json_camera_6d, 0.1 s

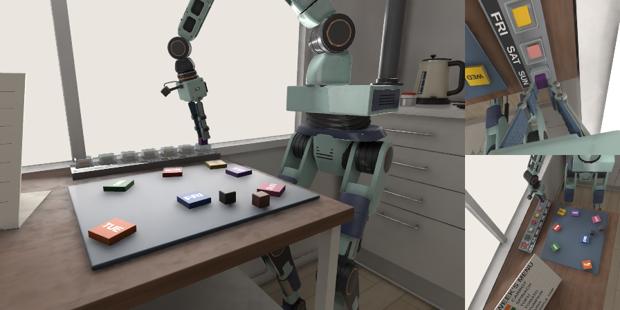R -102 -76 980, 22 91 35, -53 -19 83, 24. Base. Camera 235, 0 -97 -23
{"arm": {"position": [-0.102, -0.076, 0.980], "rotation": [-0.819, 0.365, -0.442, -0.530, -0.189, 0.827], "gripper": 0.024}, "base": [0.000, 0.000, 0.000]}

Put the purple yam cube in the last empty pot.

{"arm": {"position": [-0.102, -0.067, 0.982], "rotation": [-0.821, 0.357, -0.445, -0.530, -0.190, 0.826], "gripper": 0.000}, "base": [0.000, 0.000, 0.000]}
